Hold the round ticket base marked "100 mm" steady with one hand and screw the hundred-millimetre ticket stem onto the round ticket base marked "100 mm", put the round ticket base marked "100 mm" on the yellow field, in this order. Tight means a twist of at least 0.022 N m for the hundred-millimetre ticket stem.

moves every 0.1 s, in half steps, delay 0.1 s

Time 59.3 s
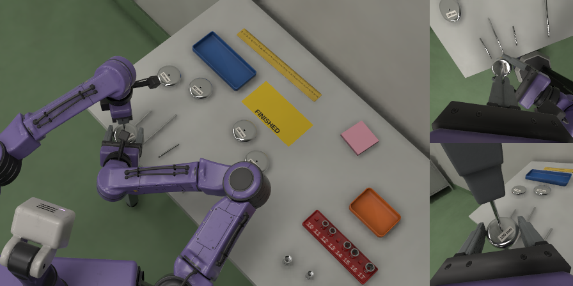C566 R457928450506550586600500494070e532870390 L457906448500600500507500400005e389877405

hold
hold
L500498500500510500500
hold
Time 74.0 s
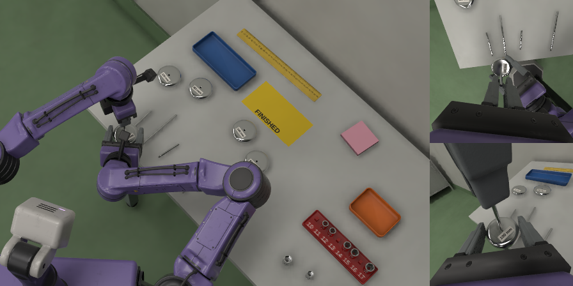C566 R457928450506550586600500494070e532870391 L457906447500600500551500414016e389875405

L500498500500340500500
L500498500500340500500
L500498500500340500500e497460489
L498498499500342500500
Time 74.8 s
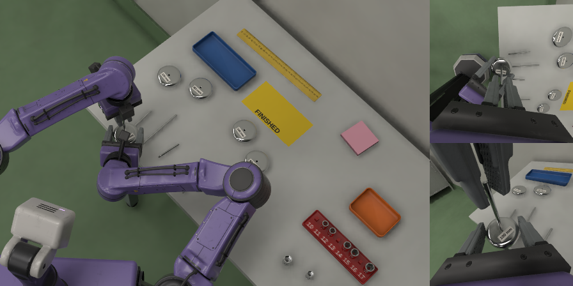C566 R457928450506550586600500494070e532870390 L457906448500600500580500560016e387863402

L500498500500340500500
L500498500500342500500e506466483
L498498499500342500500
L498498499500342500500
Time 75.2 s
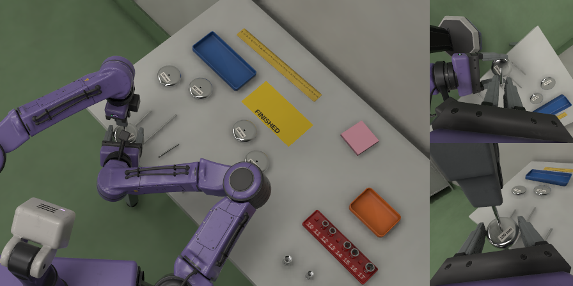C566 R457928450506550586600500494070e532870390 L457906448500600500509500600016e388858400

L498500499500342500500e511470480
L500500500500340500500
L500500500500340500500
L500498500500340500500e516474478
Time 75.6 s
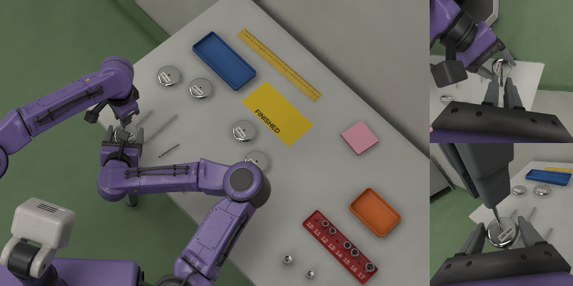C566 R457928450506550586600500494070e532870390 L457906448500600500432500573016e390853397

L500498500500342500500
L500498500500342500500
L498498499500342500500
L500498500502340501500e521478475
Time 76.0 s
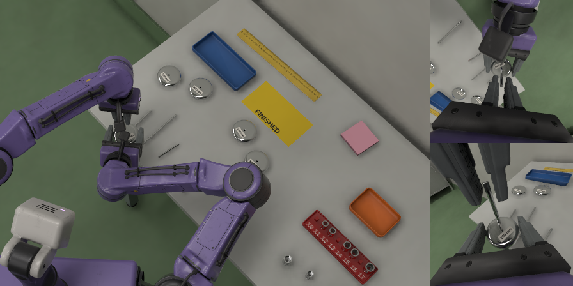C566 R457928450506550586600500494070e532870390 L457906448500600500400500499016e393849393

L500498500502340501500
L500500500500340500500e516488482
L500498500500356500484e511492487
L498500499500434500500
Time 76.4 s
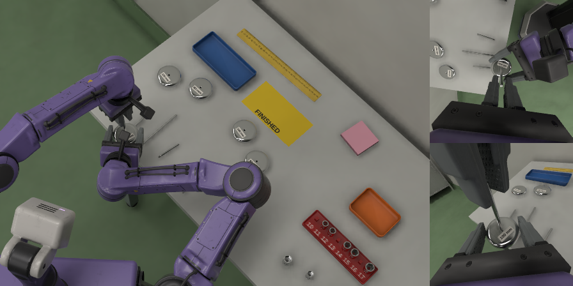C566 R457928450506550586600500494070e532870390 L457906448500600500434500425016e397846390

L498498499500526500500
L498500499500600500500e479512519
L498500499500638500500
L500500500500652500500
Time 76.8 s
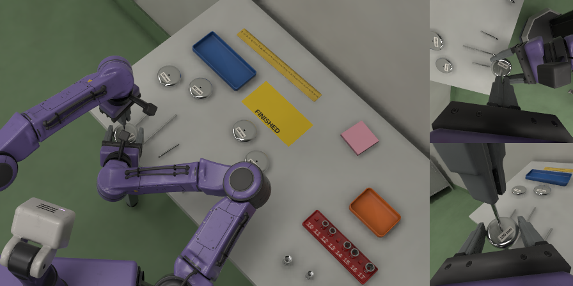C566 R457928450506550586600500494070e532870390 L457906448500600500429500429005e396846390

L500500500500656500500e475526526
L500500500500658500500
L500500500498658499500
L498498499498660499500
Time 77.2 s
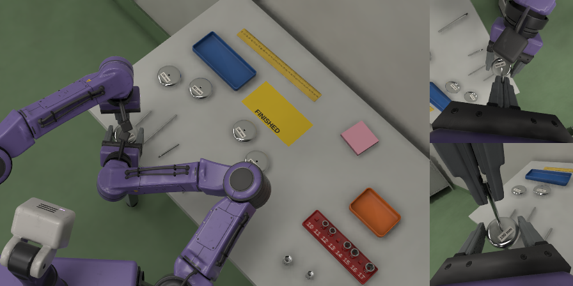C566 R457928450506550586600500493070e532870390 L457906448500600500400500504005e392849394

L498500499498658499500e482530524
L501500498500658500500
L501500498500658500500e484536524
L501500498500660500500
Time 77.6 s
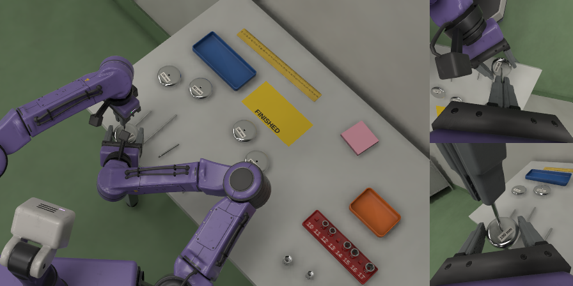C566 R457928450506550586600500493070e532870390 L457906448500600500436500576005e390853397

L501500498500660500500
L500500500500660500500e492538518
L500500500498658499500
L500500500498658499500
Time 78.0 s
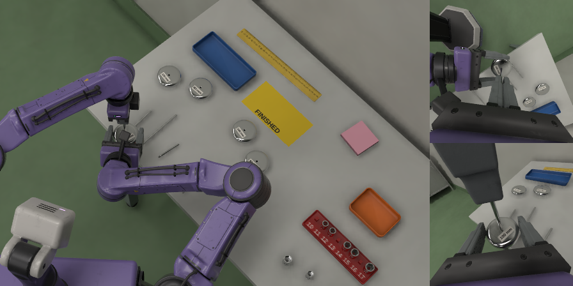C566 R457928450506550586600500493070e532870390 L457906448500600500514500599005e388858400

L500500500500658500500e495538515
L501500498500658500500
L501500498500660500500e500544515
L501500498498660499500
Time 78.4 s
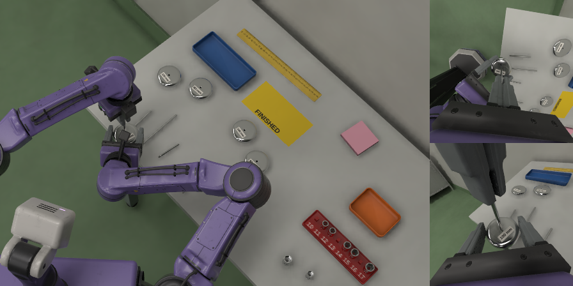C566 R457928450506550586600500493070e532870390 L457906448500600500583500556005e387864403

L500500500498660499500
L500500500498658499500e504538506
L500500500500658500500
L499500497500658500500e506544506
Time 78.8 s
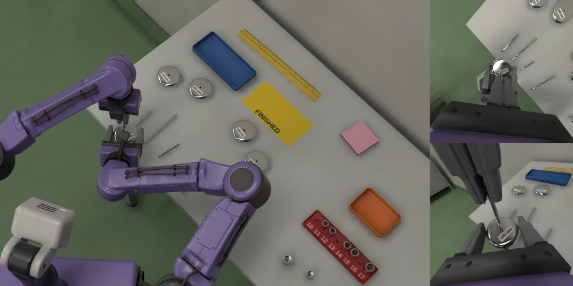C566 R457928450506550586600500493070e532870390 L457906448500600500597500476005e388870404

L499500497500658500500
L498500499500658500500
L500500500498658499500
L500500500498660499500
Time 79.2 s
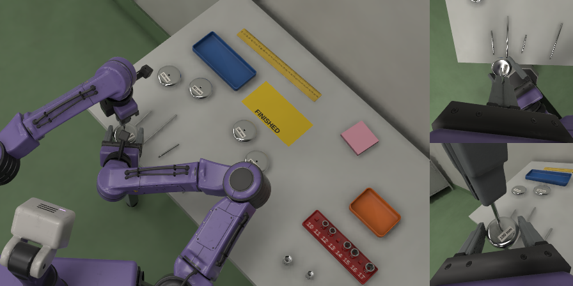C566 R457928450506550586600500494070e532870390 L457906447500600501547501412005e389876405

L500500500498644499514
L500500500500566500513
L498502499500476500500
L498504499500400500500e487478502
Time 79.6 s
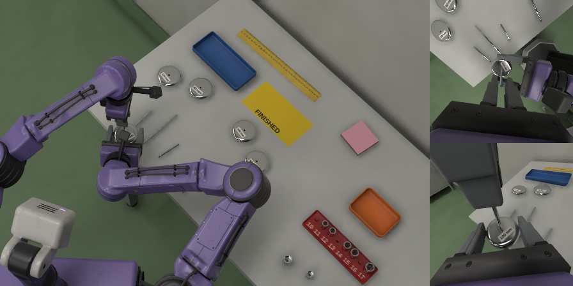C566 R457928450506550586600500494070e532870390 L457906448500600500486500401018e391880405

L498504499500362500500
L501504498500348500500
L500502500500344500500e489462496
L500502500500342500500
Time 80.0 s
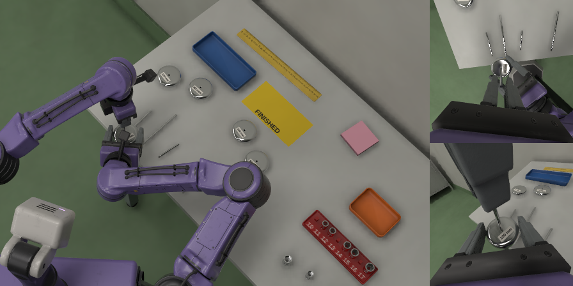C566 R457928450506550586600500494070e532870390 L457907447500600500551500414018e389876405

L498502499500340500500e491468495
L500502500500340500500
L500504500500340500500
L500504500500342500500e495462490
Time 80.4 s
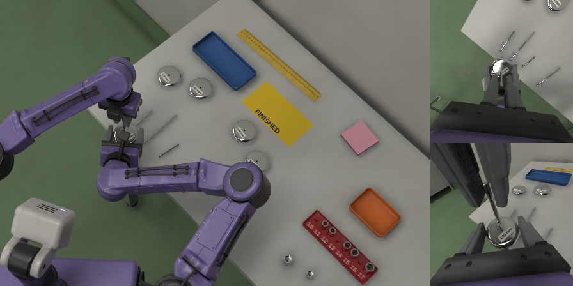C566 R457928450506550586600500494070e532870390 L457908447500600500598500481018e387870404

L498504499502342501500e494466492
L498502499502342501500
L498502499500348500500
L500502500500386500500
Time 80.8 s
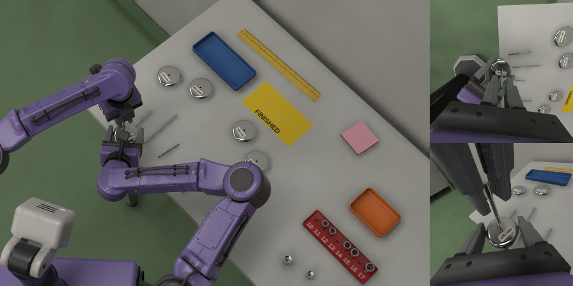C566 R457928450506550586600500494070e532870390 L457908448500600500580500560018e387864403

hold
L500500500500470500500
hold
hold
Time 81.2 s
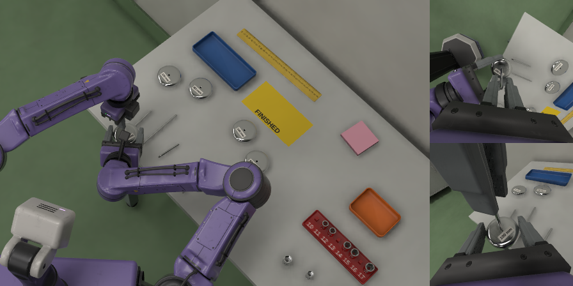C566 R457928450506550586600500494070e532870390 L457909448500600500551500586018e387861402

hold
hold
L501500498500500500482
hold
hold
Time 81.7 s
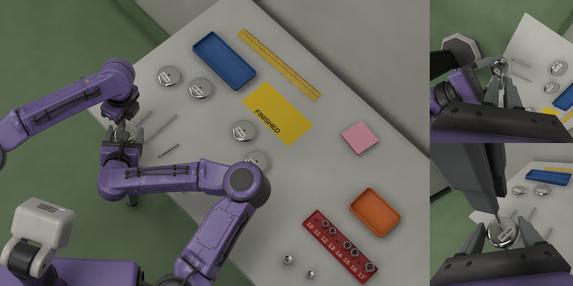C566 R457928450506550586600500494070e532870390 L457909448500600500551500586006e387861401

hold
L500500500500508500500e497508501
L500500500500548500500e496518505
L500500500500592500500
L500500500500630500500e496532511
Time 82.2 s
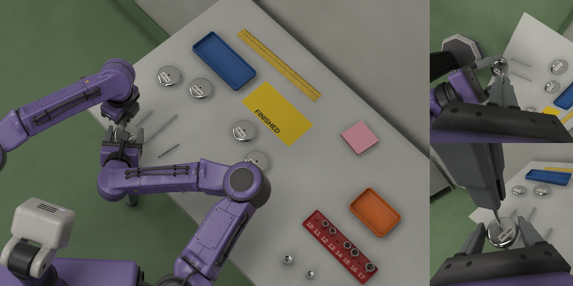C566 R457928450506550586600500493070e532870390 L457909448500600500555500583005e387861402

L500500500500648500500
L501500498498654499500e498544512
L499500497498656499500
L498500499498658499500
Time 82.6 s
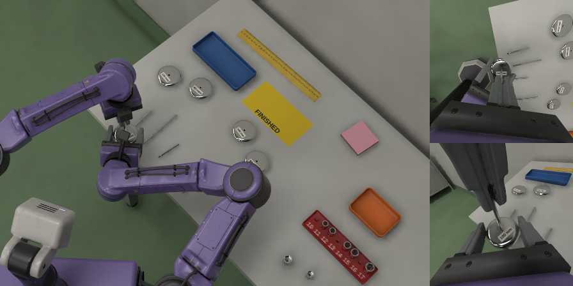C566 R457928450506550586600500493070e532870390 L457909448500600500596500527005e387866403

L500500500500660500500e504542508
L500500500500660500500
L500500500500660500500
L500500500500658500500e510544503
